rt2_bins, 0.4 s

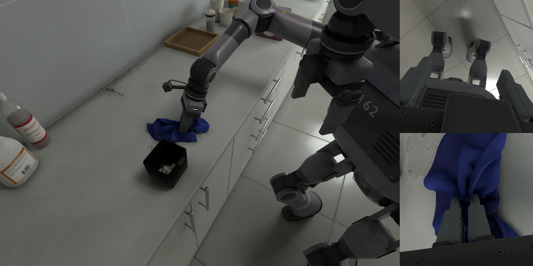R 575 -269 24, 38 10 -92, -2 -99 -11, 12. L 341 -6 287, 0 0 -100, 0 -100 0, 94. Camera 617 265 599, -12 -64 -76, -97 22 -4

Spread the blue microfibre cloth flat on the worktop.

0 97 90 119 128 128 128 237 128 128 128 128 128 128 0
